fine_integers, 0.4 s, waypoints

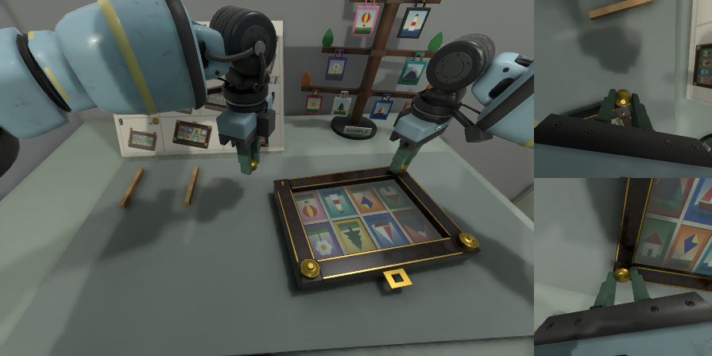R 578 -345 64, 1 0 -100, -44 90 -1, 25. L 579 -14 100, -1 0 -100, 87 -49 -1, 26. Base. Camera 250 -9 377, 71 -8 -70, -11 -99 0
57801,-34503,6420,-7113,30459,-79,2534,57859,-1375,10019,-27081,-15835,54,2579,0,0,0

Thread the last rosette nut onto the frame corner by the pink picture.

57802,-34500,6419,-6983,30517,-62,1951,56183,-7222,9519,-20708,-23564,62,1971,5,0,-1
